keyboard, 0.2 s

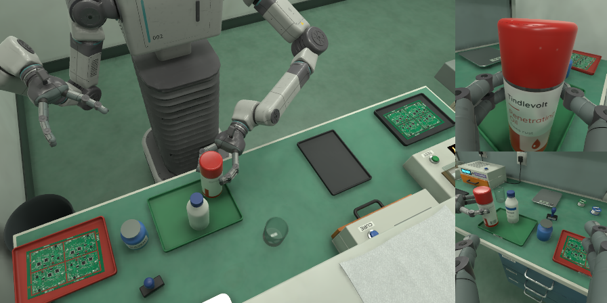R -362 617 494, 69 39 -62, -63 -11 -77, 126, tips 0 -75 146, 12 74 147, -12 74 147. L -21 771 441, -47 15 -87, -88 1 48, 57, tips 0 39 145, 12 -35 146, -12 -35 146. Camera 886, 3 83 56, 100 -3 0

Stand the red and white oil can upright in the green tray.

L> f6 x15 thumb 0 5 3 index 0 -4 2 middle 0 -4 2
